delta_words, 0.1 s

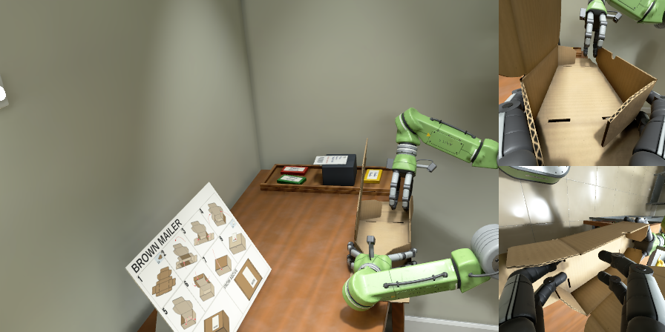R 356 786 1489, -28 81 -51, -25 -58 -78, 50, tips 18 -33 146, 18 33 147, -18 33 147, -18 -33 147. L 256 832 1306, 34 21 92, 94 0 -34, 126, tips 18 91 134, 18 -76 144, -18 -79 143, -18 91 136. Base. Camera 1638, -4 38 92, 99 12 0

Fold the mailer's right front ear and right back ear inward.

R left 1 down 4 near 3 tipaway 8 cw 1 tipright 2i500500500m500500500r500500500 L right 0 tipaway 0t500495503i501510504m500509504r500481508 B500500500
